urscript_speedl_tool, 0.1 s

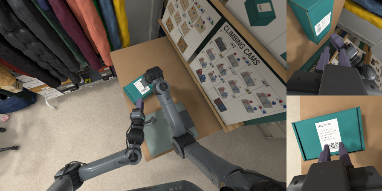R 18 705 364, -18 95 25, 81 0 59, 25. L -15 655 210, 9 32 94, -26 -91 34, 26. Base. Head -9 69. Camera 855, 0 93 36, 100 0 0

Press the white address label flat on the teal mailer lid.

speedl(in_tool([0.063, 0.071, -0.117, 0.00, 0.00, 0.00]), a=5) # right
rq_move(146) # right
speedl(in_tool([0.000, 0.000, 0.000, 0.00, 0.00, 0.00]), a=5) # left
rq_move(184) # left
set_base([0.000, 0.000, 0.00])
set_head([0.00, 0.00])
